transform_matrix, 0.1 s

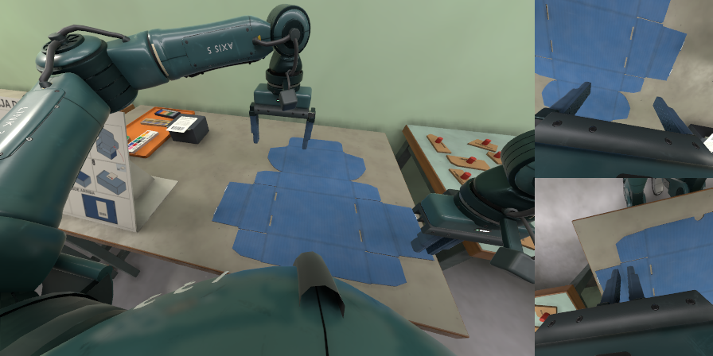R 308 -245 112, 0 0 -100, -1 100 0, 14. L 476 63 192, 0 0 -100, 0 100 0, 110. Base. Head 12 46. Camera 108 17 443, 68 14 -72, 21 -98 0
right matrix: -1.000 -0.014 0.003 0.308 -0.014 1.000 -0.001 -0.245 -0.003 -0.001 -1.000 0.112; gripper: 0.014
left matrix: -1.000 0.000 0.000 0.476 0.000 1.000 -0.001 0.063 0.000 -0.001 -1.000 0.192; gripper: 0.110
base: 0.000 0.000 0.000
head: 0.210 0.804

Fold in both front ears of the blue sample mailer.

right matrix: -1.000 -0.023 0.003 0.302 -0.023 1.000 -0.001 -0.246 -0.003 -0.001 -1.000 0.109; gripper: 0.000
